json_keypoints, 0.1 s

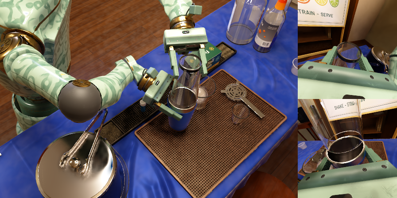R 630 -282 135, 87 -41 -28, -42 -91 0, 88. L 627 -294 302, 16 -95 -28, -99 -17 1, 63. Camera 544 -777 840, -3 59 -81, 100 6 0
{"right": {"points": [525.3, -233.1, 168.2, 652.8, -232.6, 135.4, 607.0, -331.0, 135.0]}, "left": {"points": [608.2, -180.4, 335.3, 585.9, -301.0, 302.1, 668.1, -287.1, 301.1]}}

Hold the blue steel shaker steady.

{"right": {"points": [524.8, -232.9, 168.8, 650.2, -237.0, 136.0, 608.7, -326.1, 135.7]}, "left": {"points": [607.7, -179.8, 336.0, 590.4, -299.6, 302.8, 662.8, -287.3, 302.0]}}
